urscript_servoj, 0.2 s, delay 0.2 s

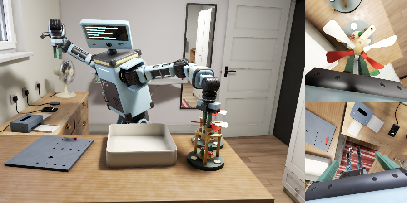R joints 139 28 -78 89 -60 115 -109, 412 -132 490, 0 0 -100, 0 -100 0, 110. L joints 84 130 -90 62 113 -81 -59, -57 823 226, 1 0 -100, -19 98 0, 14. Torso joints 473. Base. Camera 871 1632 666, -56 -78 -27, -82 58 3
servoj([2.4175, 0.4875, -1.3653, 1.5610, -1.0509, 1.9989, -1.9032]) # right
rq_move(0) # right
servoj([1.4635, 2.2694, -1.5760, 1.0793, 1.9657, -1.4150, -1.0300]) # left
rq_move(223) # left
set_torso([0.473])
set_base([0.000, 0.000, 0.0000])

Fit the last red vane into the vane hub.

servoj([2.4167, 0.4887, -1.3654, 1.5618, -1.0511, 1.9986, -1.9037]) # right
servoj([1.4072, 2.3074, -1.4861, 1.1270, 1.9736, -1.4648, -1.0047]) # left
set_base([0.000, 0.000, 0.0002])
